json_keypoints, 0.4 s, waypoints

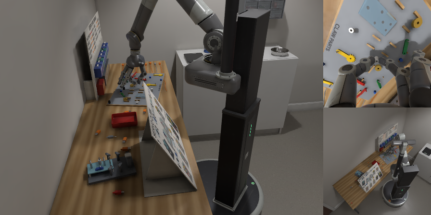R 559 71 926, 3 6 -100, 47 88 7, 7, tips 0 -17 175, 30 104 173, 0 13 177, -30 99 175. Base. Camera -486 1220 1611, 52 -70 -50, -81 -58 -4
{"arm": {"points": [555.4, 63.9, 1045.6, 552.5, 59.4, 925.0, 564.9, 83.0, 926.8], "thumb": [0.0, -17.4, 175.3], "index": [30.3, 104.2, 172.7], "middle": [0.0, 12.6, 177.4], "ring": [-30.3, 98.6, 175.3]}, "base": [0.0, 0.0, 0.000]}

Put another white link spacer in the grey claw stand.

{"arm": {"points": [472.5, 197.7, 1053.9, 471.3, 196.3, 933.5, 483.4, 212.1, 934.8], "thumb": [0.0, -8.8, 171.7], "index": [30.3, 108.2, 169.9], "middle": [0.0, -0.4, 171.5], "ring": [-30.3, 99.4, 174.8]}}
